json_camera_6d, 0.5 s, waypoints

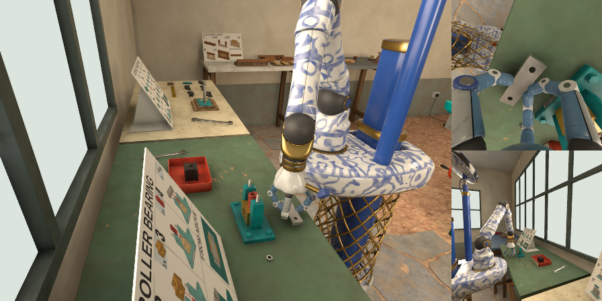R 167 173 757, -1 89 45, -98 9 -20, 19, tips 0 -31 133, 5 8 130, -9 8 129. Base. Camera 508, 2 -89 -46
{"arm": {"position": [0.167, 0.173, 0.757], "rotation": [0.218, 0.445, -0.868, -0.976, 0.087, -0.201], "gripper": 0.019, "thumb": [0.000, -0.031, 0.133], "index": [0.005, 0.008, 0.130], "middle": [-0.009, 0.008, 0.129]}, "base": [0.000, 0.000, 0.000]}

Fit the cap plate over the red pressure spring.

{"arm": {"position": [0.157, 0.099, 0.715], "rotation": [0.218, 0.445, -0.869, -0.976, 0.087, -0.200], "gripper": 0.005, "thumb": [0.000, -0.020, 0.127], "index": [0.003, -0.005, 0.124], "middle": [-0.008, 0.000, 0.127]}, "base": [0.000, 0.000, 0.000]}
